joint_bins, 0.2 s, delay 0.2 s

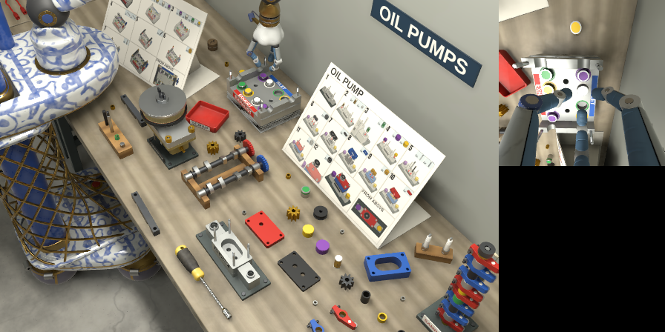R joints 22 59 -12 60 12 63 -5, 598 -279 133, -1 2 -100, 88 -48 -1, 35, tips 0 -25 146, 22 13 147, -22 13 146. Torso joints 583. Base. Camera -229 -1432 1236, 37 56 -74, 84 -55 1

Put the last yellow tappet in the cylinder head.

104 116 119 164 132 98 168 63 128 128 128 128 128 128 128 128 128 128 128 128 128
